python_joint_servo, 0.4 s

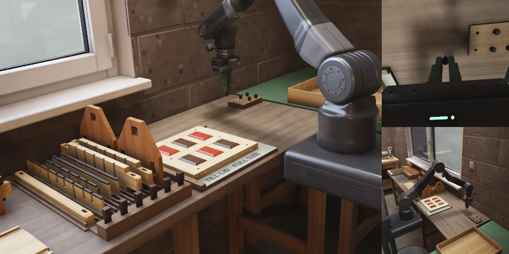R joints 14 55 65 0 59 -13, 640 -206 898, 0 0 -100, 0 -100 0, 11. Torso joints 484. Base. Camera -434 1043 1359, 67 -66 -35, -71 -70 -6
arm.servo_j([0.236, 0.968, 1.138, 0.001, 1.034, -0.232])
arm.gripper.move(0.011)
torso.move(0.484)
base.move(0.000, 0.000, 0.000)

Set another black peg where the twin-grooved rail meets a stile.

arm.servo_j([0.094, 0.864, 1.359, 0.005, 0.919, -0.093])
arm.gripper.move(0.000)
